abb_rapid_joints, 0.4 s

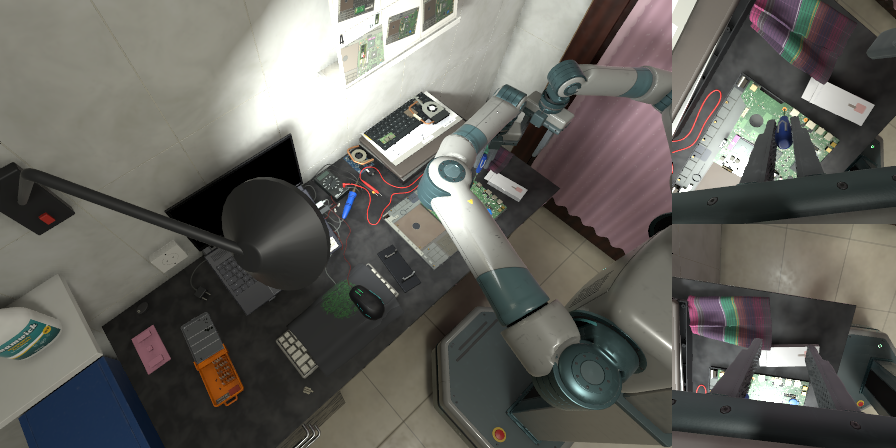R joints 72 62 -64 122 88 -103 -32, 497 -348 148, 0 0 -100, -100 1 0, 61. L joints 93 -12 -96 71 95 -84 35, 556 -216 117, -1 0 -100, -74 -67 1, 19. Torso joints 627. Base. Camera 252 577 1131, 39 -27 -88, -65 -76 -5
T_ROB_R: MoveAbsJ [71.6,62.4,-63.6,121.8,87.9,-102.7,-32.3], vmax, fine, tool0;
T_ROB_R: g_MoveTo 60.5;
T_ROB_L: MoveAbsJ [92.8,-12.3,-96.3,71.2,95.0,-84.0,35.1], vmax, fine, tool0;
T_ROB_L: g_MoveTo 19.2;
Set_torso [626.8];
Set_base [0.0,0.0,0.0];

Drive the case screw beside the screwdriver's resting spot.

T_ROB_R: MoveAbsJ [71.4,62.4,-63.7,121.7,87.7,-102.5,-32.4], vmax, fine, tool0;
T_ROB_L: MoveAbsJ [91.4,-12.7,-95.0,71.0,93.1,-85.5,-23.3], vmax, fine, tool0;
T_ROB_L: g_MoveTo 0.0;
Set_torso [628.6];
